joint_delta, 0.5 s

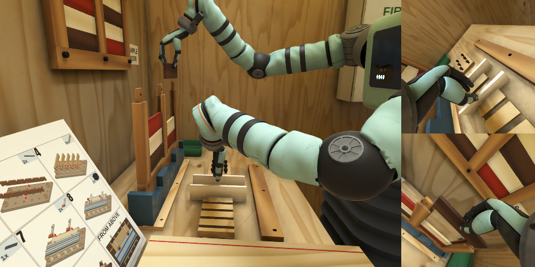R joints 71 36 -17 79 82 -125 70, 618 -221 374, -1 0 -100, 100 0 -1, 4, tips 13 32 105, 18 49 105, 4 48 105. L joints 51 16 -43 77 92 -84 -17, 462 -44 81, 0 0 -100, 1 100 0, 15, tips 12 -25 105, 18 -54 106, 4 -53 106. Torso joints 316. Base. Camera 451 593 353, 9 -97 -24, -100 -9 -1

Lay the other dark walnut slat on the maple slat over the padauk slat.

R512486493441475536440496t500510497i500495498m500496498 L474483496457469542443501t500500500i500500500m500500500 B500500500
